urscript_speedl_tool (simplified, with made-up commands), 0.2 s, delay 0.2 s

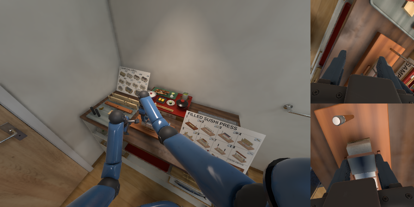R -77 645 563, 0 100 0, 47 0 88, 53. L -192 613 435, 2 94 35, 8 -35 93, 64. Base. Head -9 41. Camera 1569, 0 66 75, 100 0 0

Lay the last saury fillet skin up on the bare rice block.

right: speedl(in_tool([-0.003, 0.000, -0.002, -0.02, 0.04, -0.03]), a=5)
right: rq_move(113)
left: speedl(in_tool([0.000, 0.000, 0.000, 0.00, 0.00, 0.00]), a=5)
left: rq_move(83)
set_base([0.000, 0.000, 0.00])
set_head([0.00, 0.00])
